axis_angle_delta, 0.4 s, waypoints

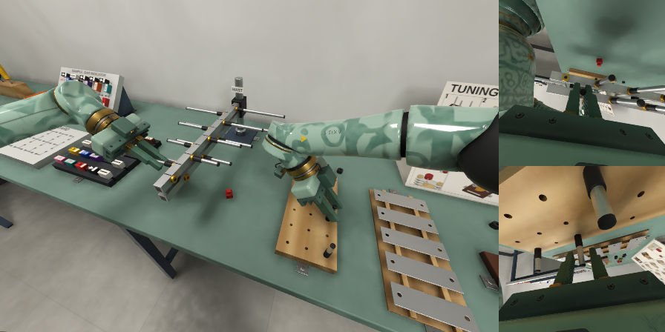R 502 -96 63, -16 -69 -70, 97 -22 0, 28. L 457 323 143, -3 -82 -58, 100 -4 0, 9. Base. Head 17 43. Camera 212 24 432, 70 22 -68, 29 -96 0

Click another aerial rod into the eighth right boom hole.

right position: 0.1 0.1 0.0; rotation: -1.00 -0.06 -0.06 0.3; gripper: 0.0
left position: 0.0 0.1 0.0; rotation: -0.76 0.30 -0.57 0.4; gripper: 2.9
base: 0.0 0.0 0.1
